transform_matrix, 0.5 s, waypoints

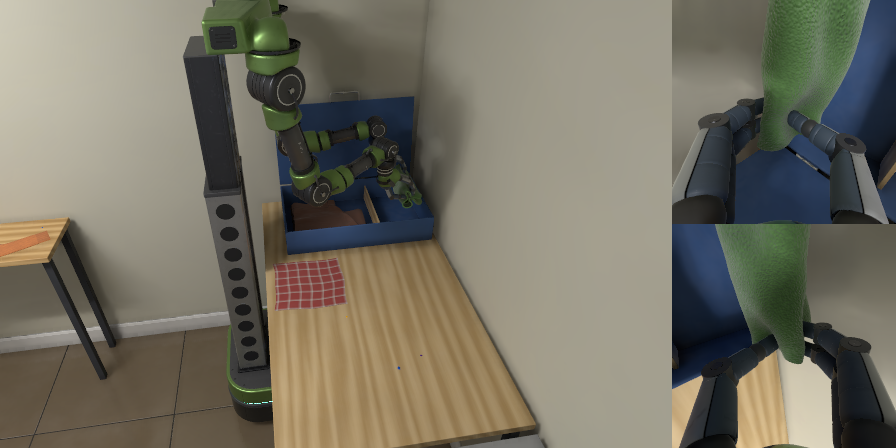R 556 40 980, 68 5 -73, 73 1 68, 15, tips 0 -13 141, 12 21 147, -12 19 147. L 571 212 975, 68 -6 -73, -73 0 -68, 15, tips 0 11 141, 12 -20 147, -12 -21 147. Base. Camera 55 -1449 1963, 12 80 -59, 99 -16 -1
right matrix: -0.039 0.734 0.678 0.556 0.999 0.005 0.052 0.040 0.035 0.679 -0.733 0.980; gripper: 0.015; thumb: 0.000 -0.013 0.141; index: 0.012 0.021 0.147; middle: -0.012 0.019 0.147
left matrix: -0.037 -0.731 0.681 0.571 -0.998 -0.002 -0.057 0.212 0.043 -0.682 -0.730 0.975; gripper: 0.015; thumb: 0.000 0.011 0.141; index: 0.012 -0.020 0.147; middle: -0.012 -0.021 0.147
base: 0.000 0.000 0.000

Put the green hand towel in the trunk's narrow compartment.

right matrix: -0.041 0.731 0.681 0.556 0.998 0.004 0.055 0.037 0.038 0.682 -0.730 0.980; gripper: 0.000; thumb: 0.000 0.004 0.134; index: 0.012 0.000 0.138; middle: -0.012 -0.001 0.138
left matrix: -0.038 -0.727 0.685 0.571 -0.999 0.000 -0.055 0.210 0.040 -0.686 -0.726 0.976; gripper: 0.000; thumb: 0.000 -0.004 0.134; index: 0.012 0.001 0.138; middle: -0.012 0.001 0.138
base: 0.003 0.038 0.000
